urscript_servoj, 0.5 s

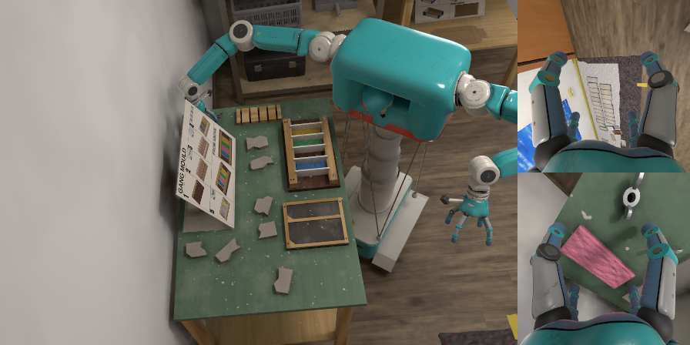R joints 33 89 -56 64 104 -68 -53, 355 -700 5, -1 1 -100, 83 55 0, 126, tips 0 -70 124, 70 0 123, 0 70 123, -70 0 123. L joints 63 101 -67 136 -113 68 -50, 399 419 145, 44 17 -88, -26 -92 -30, 124, tips 0 69 123, 68 0 123, 0 -69 123, -68 0 124. Torso joints 444. Base. Camera 1234 358 1509, -43 -38 -82, -54 84 -11
servoj([0.5719, 1.5601, -0.9836, 1.1169, 1.8231, -1.1832, -0.9316]) # right
rq_move(0) # right
set_thumb([0.000, -0.070, 0.124]) # right
set_index([0.070, 0.000, 0.123]) # right
set_middle([0.000, 0.070, 0.123]) # right
set_ring([-0.070, 0.000, 0.123]) # right
servoj([1.0956, 1.7655, -1.1706, 2.3661, -1.9793, 1.1809, -0.8770]) # left
rq_move(5) # left
set_thumb([0.000, 0.069, 0.123]) # left
set_index([0.068, 0.000, 0.123]) # left
set_middle([0.000, -0.069, 0.123]) # left
set_ring([-0.068, 0.000, 0.124]) # left
set_torso([0.444])
set_base([0.000, 0.000, 0.0000])

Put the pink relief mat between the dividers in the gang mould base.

servoj([0.5624, 1.5413, -0.9856, 1.1048, 1.8168, -1.1676, -0.9330]) # right
rq_move(2) # right
set_thumb([0.000, -0.068, 0.124]) # right
set_index([0.068, 0.000, 0.123]) # right
set_middle([0.000, 0.068, 0.123]) # right
set_ring([-0.068, 0.000, 0.124]) # right
set_index([0.068, 0.000, 0.124]) # left
set_middle([0.000, -0.068, 0.123]) # left
set_ring([-0.067, 0.000, 0.124]) # left
set_base([0.000, 0.000, 0.0004])
